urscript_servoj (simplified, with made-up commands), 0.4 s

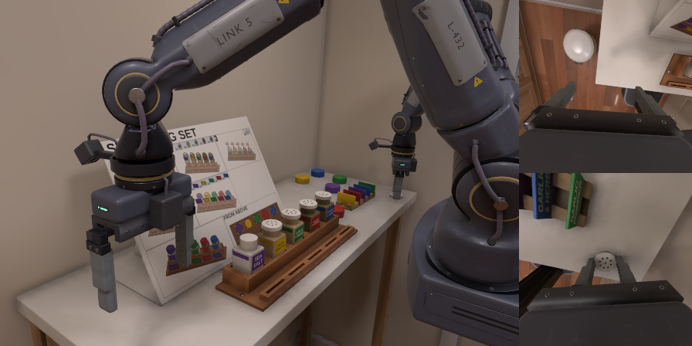R joints 32 30 -11 116 -25 23 -35, 322 -423 13, 0 0 -100, 29 -96 0, 40. L joints 8 28 -42 87 5 57 -46, 398 514 158, 0 0 -100, 0 -100 0, 110. Torso joints 579. Base. Camera 59 808 427, 51 -81 -29, -84 -54 3
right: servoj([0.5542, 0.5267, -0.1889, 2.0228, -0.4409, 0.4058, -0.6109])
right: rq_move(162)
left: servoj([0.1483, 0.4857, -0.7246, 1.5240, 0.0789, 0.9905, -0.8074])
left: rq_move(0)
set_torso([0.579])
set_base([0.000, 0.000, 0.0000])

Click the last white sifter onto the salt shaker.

right: servoj([0.4801, 0.4036, -0.1884, 2.0738, -0.4376, 0.4986, -0.5710])
right: rq_move(184)
